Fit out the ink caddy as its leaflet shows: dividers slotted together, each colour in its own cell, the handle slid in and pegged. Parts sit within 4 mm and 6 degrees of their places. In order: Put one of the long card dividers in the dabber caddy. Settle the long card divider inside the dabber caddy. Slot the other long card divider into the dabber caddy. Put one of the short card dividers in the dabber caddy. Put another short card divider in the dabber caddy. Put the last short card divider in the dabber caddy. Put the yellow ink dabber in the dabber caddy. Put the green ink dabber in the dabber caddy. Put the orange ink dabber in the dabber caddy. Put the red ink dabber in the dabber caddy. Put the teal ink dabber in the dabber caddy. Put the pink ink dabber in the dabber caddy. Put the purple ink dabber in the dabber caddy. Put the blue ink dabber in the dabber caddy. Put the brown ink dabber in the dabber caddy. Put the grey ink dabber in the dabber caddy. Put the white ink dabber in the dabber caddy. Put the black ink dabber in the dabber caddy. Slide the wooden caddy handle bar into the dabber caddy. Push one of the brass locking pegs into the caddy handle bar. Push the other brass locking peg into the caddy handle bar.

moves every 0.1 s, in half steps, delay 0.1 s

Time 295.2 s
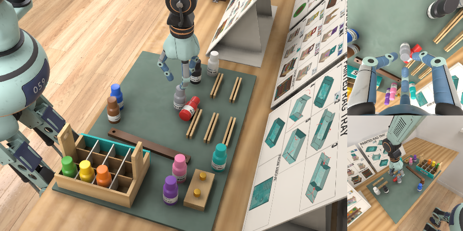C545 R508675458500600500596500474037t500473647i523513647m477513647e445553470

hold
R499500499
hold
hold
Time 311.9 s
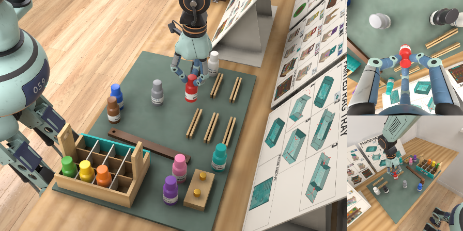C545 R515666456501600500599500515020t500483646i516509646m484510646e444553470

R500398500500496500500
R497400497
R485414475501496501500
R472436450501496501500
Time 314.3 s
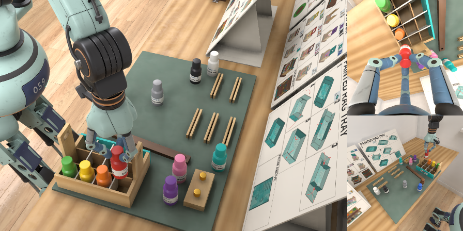C545 R473663381500600501596500529020t500483646i516509646m484510646e428554438

R499520501
hold
hold
hold
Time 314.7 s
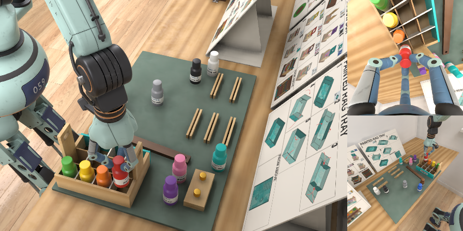C545 R473667381501600500595499530020t500483646i516509646m484510646e429555437

R500500500
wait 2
R500508500
R497520500
R497540500
R500554500
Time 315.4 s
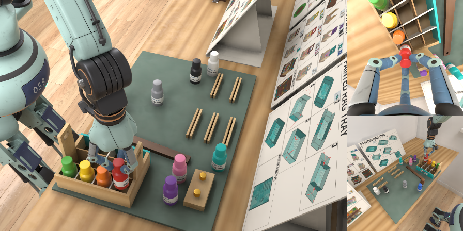C545 R472672381500600500595499530020t500483646i516509646m484510646e430556435

R500550500
R500536500t500508497i490494495m509495496
R500520500t500503499i496498499m503498499
R500508500t500499500i501501500m499500500
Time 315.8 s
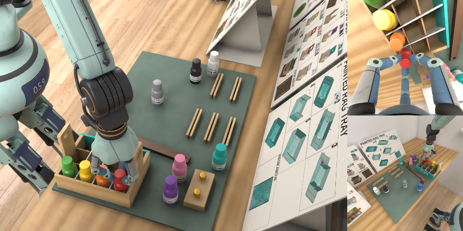C545 R472680381500600501595499530021t500482646i516509646m484510646e432561433

Rt500497500i503502500m497502500
Rt500496500i503502500
Rm498501500
Rt500497500
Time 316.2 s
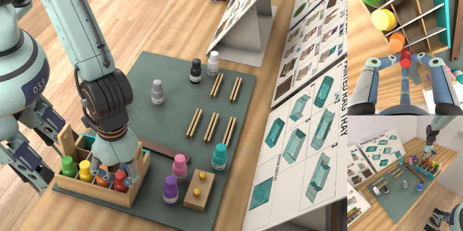C545 R472681381501600500595499530029t500478646i520512646m481511646e432561433

R500498500t500498500i501500500
R500486500t500498500i501500500m499500500
R501468501t500496500i503502500m496502500
R504438502
R511416503
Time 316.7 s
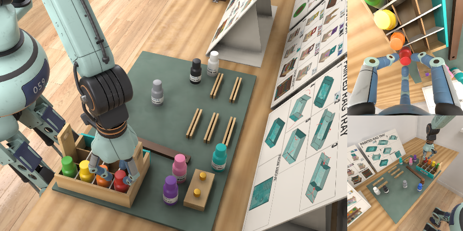C545 R473676381501600500595499530033t500475646i521512646m479512646e431557435

R528410512
R547420519501502501500i501500500
R570438525
R584460531
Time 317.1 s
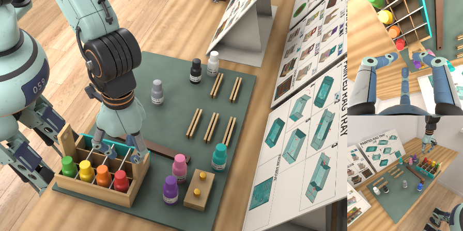C545 R480657384500600500596500529037t500473646i523514646m477513646e430553441

R592480534500500500500
R596494536500502500500
R596500536
R595502534
